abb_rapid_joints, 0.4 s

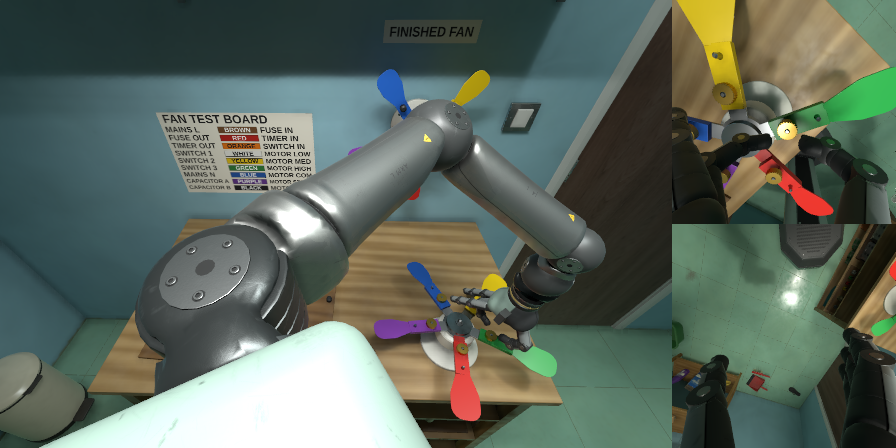R joints -38 143 47 102 -76 37 54, 522 -271 453, 0 0 -100, 0 100 0, 126, tips 0 -75 145, 23 74 147, 0 74 147, -23 74 147. L joints 98 27 -126 87 -61 6 -115, 570 219 135, 0 7 -100, 10 -99 -7, 27, tips 0 24 129, 23 -102 130, 0 -20 130, -23 -103 128. Torso joints 872. Base. Head 64 42. Camera 94 75 785, 32 66 -67, 90 -44 0
T_ROB_R: MoveAbsJ [-37.7,143.2,47.4,102.0,-75.8,37.3,54.4], vmax, fine, tool0;
T_ROB_R: g_MoveTo 126.1;
T_ROB_R: Set_thumb [0.0,-75.3,145.1];
T_ROB_R: Set_index [23.0,73.6,146.7];
T_ROB_R: Set_middle [0.0,73.6,146.7];
T_ROB_R: Set_ring [-23.0,73.6,146.7];
T_ROB_L: MoveAbsJ [97.7,26.9,-126.5,86.5,-60.8,6.3,-115.0], vmax, fine, tool0;
T_ROB_L: g_MoveTo 26.6;
T_ROB_L: Set_thumb [0.0,24.3,129.4];
T_ROB_L: Set_index [23.0,-102.0,129.7];
T_ROB_L: Set_middle [0.0,-20.0,130.3];
T_ROB_L: Set_ring [-23.0,-103.3,128.5];
Set_torso [872.3];
Set_base [0.0,0.0,0.0];
Set_head [63.8,42.3];

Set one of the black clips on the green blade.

T_ROB_R: MoveAbsJ [-37.7,143.3,47.4,101.9,-75.8,37.3,54.3], vmax, fine, tool0;
T_ROB_L: MoveAbsJ [99.1,27.3,-126.0,87.4,-62.0,7.1,-114.9], vmax, fine, tool0;
T_ROB_L: g_MoveTo 35.4;
T_ROB_L: Set_thumb [0.0,27.5,129.3];
T_ROB_L: Set_index [23.0,-101.9,128.9];
T_ROB_L: Set_middle [0.0,-25.5,130.0];
T_ROB_L: Set_ring [-23.0,-102.3,128.5];
Set_base [-0.1,0.0,0.0];
